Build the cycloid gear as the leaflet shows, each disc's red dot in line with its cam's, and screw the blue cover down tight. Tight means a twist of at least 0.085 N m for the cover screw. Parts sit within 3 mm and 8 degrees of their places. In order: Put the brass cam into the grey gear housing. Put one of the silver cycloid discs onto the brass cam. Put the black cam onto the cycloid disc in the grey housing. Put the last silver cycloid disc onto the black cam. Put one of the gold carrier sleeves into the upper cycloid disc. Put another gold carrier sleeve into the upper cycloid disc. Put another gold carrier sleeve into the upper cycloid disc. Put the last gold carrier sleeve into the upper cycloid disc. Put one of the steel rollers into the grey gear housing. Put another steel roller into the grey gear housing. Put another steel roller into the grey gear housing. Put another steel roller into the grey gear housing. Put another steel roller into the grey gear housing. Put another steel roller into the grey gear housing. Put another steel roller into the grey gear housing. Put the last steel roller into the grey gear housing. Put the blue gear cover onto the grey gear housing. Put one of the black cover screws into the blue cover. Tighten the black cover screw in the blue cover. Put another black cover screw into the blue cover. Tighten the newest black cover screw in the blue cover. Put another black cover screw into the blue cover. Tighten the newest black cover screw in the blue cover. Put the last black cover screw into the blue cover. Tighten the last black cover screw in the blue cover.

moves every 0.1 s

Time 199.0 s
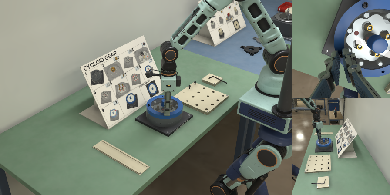C533 R521744597500600500512500599009e583612603

R500500500500559500500
R500500500500560500500
R500500500500560499500
R500500500500559499500
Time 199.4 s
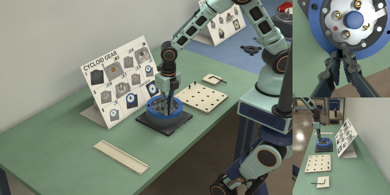C533 R521744597500600499585500552009e584613597

R500500500500560500500
R500500500501559500500
R500500500501559500500
R500501500501559500500
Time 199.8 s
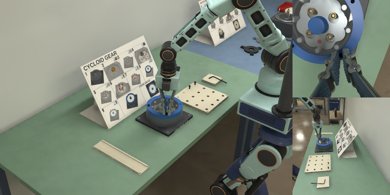C533 R521744597500600499594500466009e584614589

R500501500500559500500
R500501500500560500500e501506477
R500501500500560500500
R500501500501560500500
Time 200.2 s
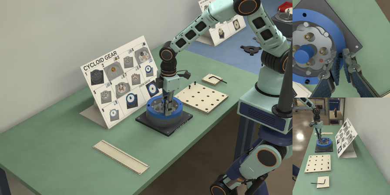C533 R521744596499600499532499405009e585616580

R500501500501559499500
R500502500501557499500e501518463
R500501500500538500500e501517466
hold
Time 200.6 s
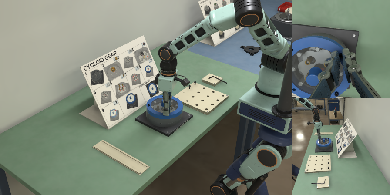C533 R521744596499600499467499406009e585621568

R500501500501502500500
hold
hold
R500500500500476500510e500501499
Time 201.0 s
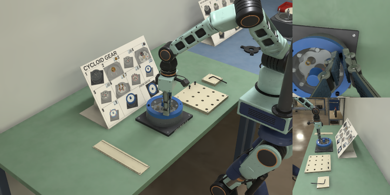C533 R521744596500600499471499404009e585622567

R500500500500452500500
R500500500500444500500
R500500501500444500500
R500499501500443500500
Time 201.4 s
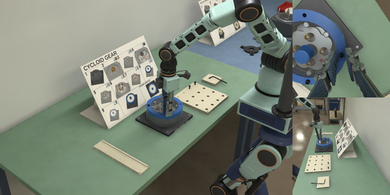C533 R521744596500600499551500414019e585619573

R500499500500444500500
R500500500500444500500
R500500500500444500500
R500500500500444500500
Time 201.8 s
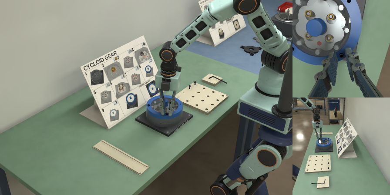C533 R521744597500600500598500481019e585616582

R500500500500444500500
R500500500500444500500
R500500500500444500500
R500500500500445500500
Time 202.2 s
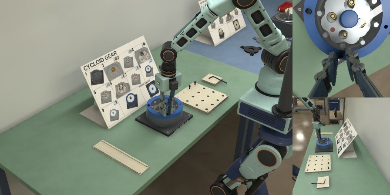C533 R521744597499600500580500561019e584614590

R500499500500444500500
R500500500500445499500
R500500500500445499500
R500500500500444500500e499499513
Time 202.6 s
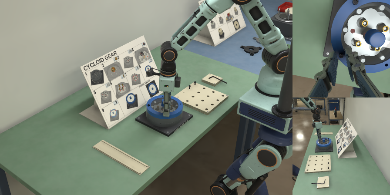C533 R521744597500600500509500600019e584613597

R500500500500444500500
R500500500500444500500
R500500501500444500500
R500500500500445500500
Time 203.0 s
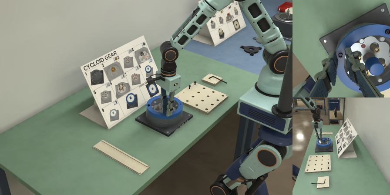C533 R521744597500600500432499573019e583612603

R500500499500444499500
R500500500500444499500
R500500500500444500500
R500501500499444500500e499502513
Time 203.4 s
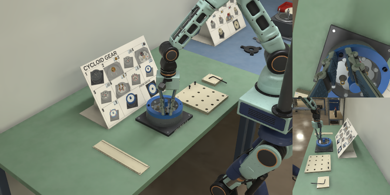C533 R521744597500600501400500498019e582613610

R500501500500444500500
R500500500500443500500
R500500500500444500500
R500500500500444500500
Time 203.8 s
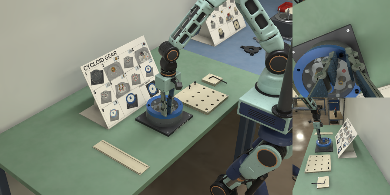C533 R521744597500600501435501424019e582614617

R500500500500445500500
R500500500500445500500
R500501500500444500500
R501501500499444499500
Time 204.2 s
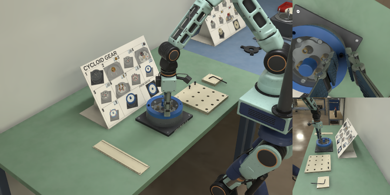C533 R521744597500600501513501401019e581617625

R500500500499448499500e495515534
R500500500500467500500e496513529
R499500501500489501500
hold
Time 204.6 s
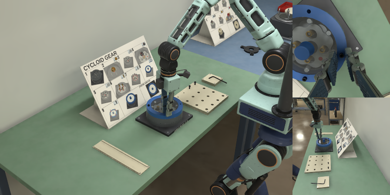C533 R521744597500600501551501414019e579621635

hold
R500500500500500500481
hold
hold
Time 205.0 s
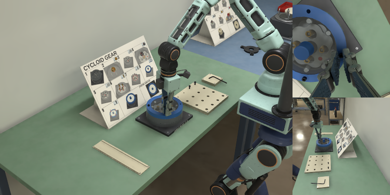C533 R521744597500600501551501414009e579621635

hold
hold
hold
R500500500500504500500
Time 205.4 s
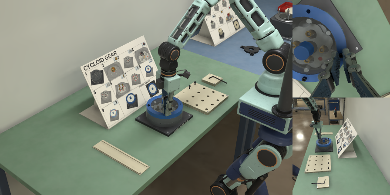C533 R521744597500600501550501413009e579621634

R500500500500524500500e500501501
R500500500500546500500
R500500500500556500500
R500500500500559500500e504488475
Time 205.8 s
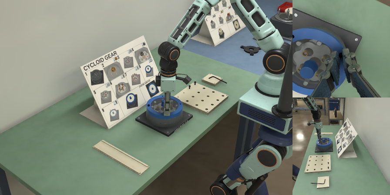C533 R521744597500600501484501401009e580619631

R500500500500559500500
R500499500500559500500
R500499500500560500500
R500499500501560500500
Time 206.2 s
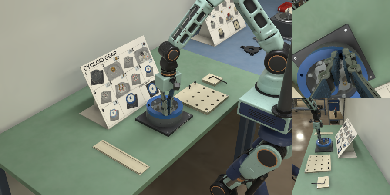C533 R521744597500600500413500450009e581616622

R500499500501560499500
R500499500500560500500
R500499500500559500500
R500499500500559500500
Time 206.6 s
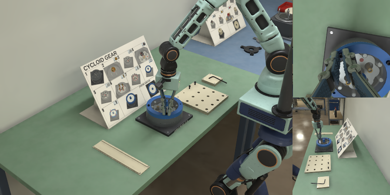C533 R521744597500600500407500536008e582614614

R500499500500560500500
R500500500500560500500
R500500500500560500500
R500500500500560499500
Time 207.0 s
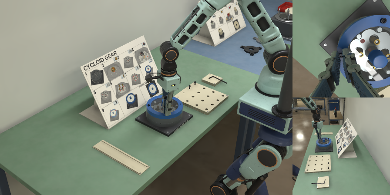C533 R521744597500600500471500596008e583613607

R500500500501560500500
R500500500501559500500
R500500500500559500500
R500500500500559500500
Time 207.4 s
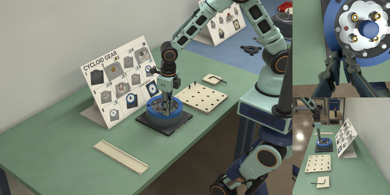C533 R521744597500600500556500583008e583613600

R500500500500560500500
R500500500500559500500
R500500500500559500500
R500500500501560500500
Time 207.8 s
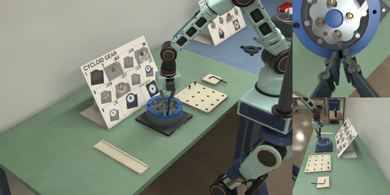C533 R521744597500600499600500509009e584613593

R500500500501560500500e502503478
R500500500500561500500
R500501500500560500500
R500501500500560500500
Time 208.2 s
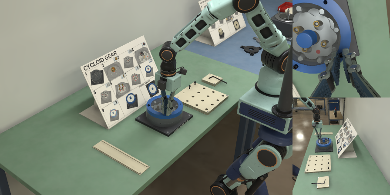C533 R521744597500600499569499427008e584615584

R500501500500560500500
R500501500500560500500
R501501500501561500500e501510475
R501502500501556499500e501516464
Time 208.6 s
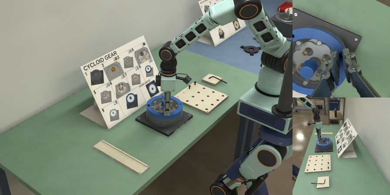C533 R521744596500600499486499401008e585618575

R500501500500534500500e500514471
R500501500501512500500
hold
hold
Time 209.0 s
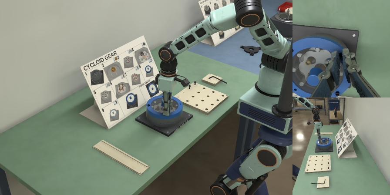C533 R521744596499600500467499406008e585621568

R500501500500500500517
hold
hold
hold
